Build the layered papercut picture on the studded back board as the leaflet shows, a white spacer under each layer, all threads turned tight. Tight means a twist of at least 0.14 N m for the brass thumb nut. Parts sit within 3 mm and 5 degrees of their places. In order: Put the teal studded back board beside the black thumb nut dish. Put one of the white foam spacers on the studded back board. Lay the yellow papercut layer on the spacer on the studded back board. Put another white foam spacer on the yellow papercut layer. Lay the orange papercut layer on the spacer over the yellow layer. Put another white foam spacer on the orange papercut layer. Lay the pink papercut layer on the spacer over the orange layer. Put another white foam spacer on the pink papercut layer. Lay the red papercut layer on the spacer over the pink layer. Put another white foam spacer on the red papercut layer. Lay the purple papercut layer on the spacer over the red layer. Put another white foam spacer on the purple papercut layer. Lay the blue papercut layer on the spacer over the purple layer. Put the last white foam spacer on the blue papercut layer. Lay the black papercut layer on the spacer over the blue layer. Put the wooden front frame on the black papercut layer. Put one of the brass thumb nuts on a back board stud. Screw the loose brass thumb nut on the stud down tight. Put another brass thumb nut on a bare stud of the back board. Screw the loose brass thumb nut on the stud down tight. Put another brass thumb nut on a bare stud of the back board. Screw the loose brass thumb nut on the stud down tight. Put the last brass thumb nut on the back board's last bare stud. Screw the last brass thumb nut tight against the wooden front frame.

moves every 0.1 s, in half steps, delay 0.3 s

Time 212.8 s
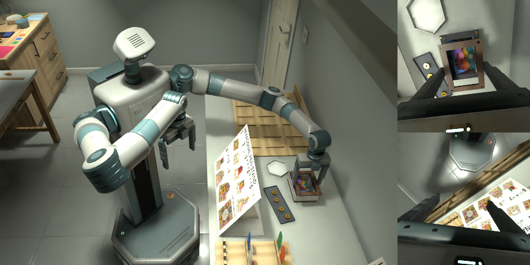C542 R477724466500600500570500571128e434656393 L616785482500600500600500502104e579721559

L495496515
L495496515
L495498515
L497498514
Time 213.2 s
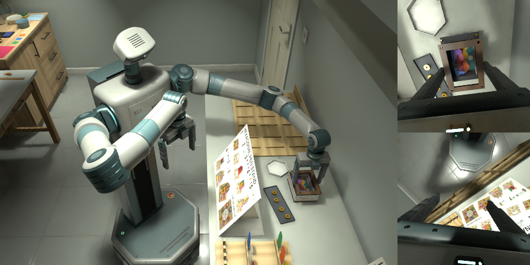C542 R477724467500600500570500571128e434656393 L616785484500600500600500502104e579721561

L497498514
L498498511
L497500509
L497500507
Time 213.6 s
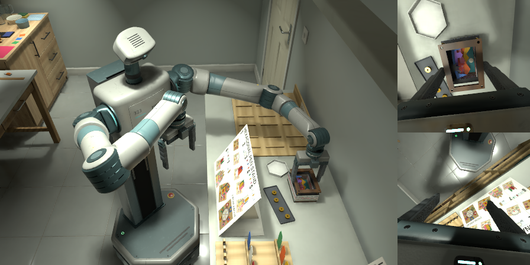C542 R477724467500600500570500571128e434656393 L616785487500600500600500502104e580721564

L496500505
L497502502
L497506502
L498508501
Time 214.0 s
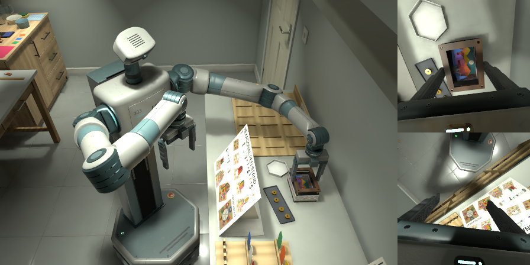C542 R477724467500600500570500571128e434656393 L616785488500600500600500502104e580721565

L498510501
L497510499
L497510499
L497510499
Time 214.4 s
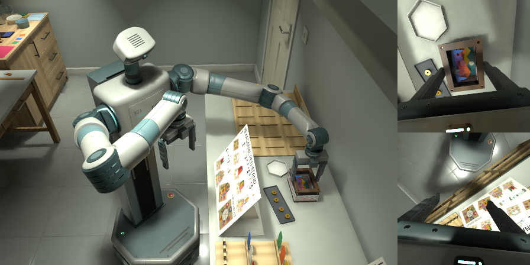C542 R477724467500600500570500571128e434656393 L616787488500600500600500502104e579722565

L497510499
L496510501
L496508501
L497506499
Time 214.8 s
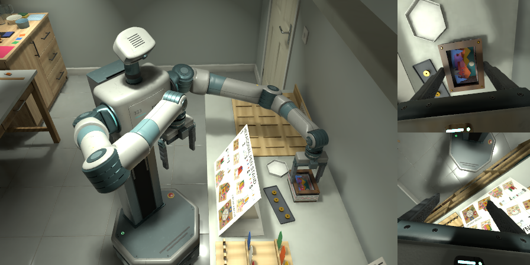C542 R477724467500600500570500571128e434656393 L616789488500600500600500502104e579723565

hold
hold
hold
L497496502499500498510
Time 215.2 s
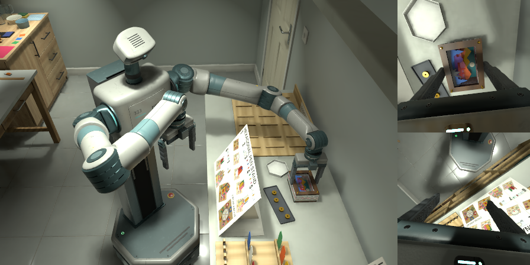C542 R477724467500600500570500571128e434656393 L616791488500600500600500502104e579724565

hold
hold
hold
L497496499
L497482499
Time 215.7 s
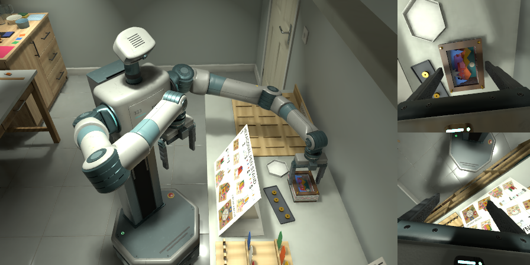C542 R477724467500600500570500571128e434656393 L616791488500600500600500502114e579724566

L497464499
L497450499
L498446501
L497458499
